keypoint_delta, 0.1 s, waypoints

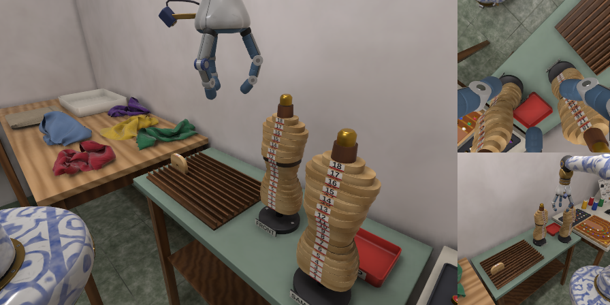R -11 104 486, -1 100 0, 53 1 85, 60, tips 0 -42 147, 31 18 147, -31 18 147. Base. Camera 1275, -2 44 90, 100 4 0

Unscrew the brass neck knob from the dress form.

R500500515494500513506500487t500506499i496498499m504497499
